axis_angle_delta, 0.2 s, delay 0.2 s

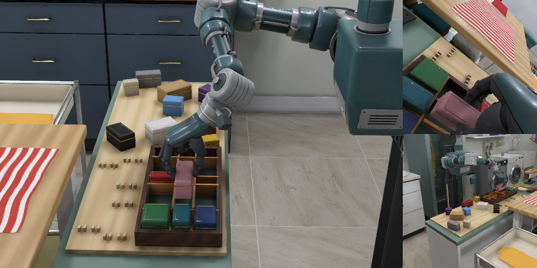R 466 142 916, 0 -1 -100, 100 0 0, 32, tips 15 22 124, 24 69 125, 7 69 126, -10 43 56, -22 42 51. Base. Camera 411 1326 1647, 1 -88 -47, -100 -2 1

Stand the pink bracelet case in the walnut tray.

position: 0.1 0.1 -1.0; rotation: -0.94 0.21 0.26 1.8; gripper: 1.7; thumb: 0.1 1.4 -0.3; index: -0.1 -0.8 -0.2; middle: 0.0 -0.8 -0.2; ring: 0.0 0.0 0.0; little: 0.1 -0.1 0.1
base: 0.0 0.0 0.0
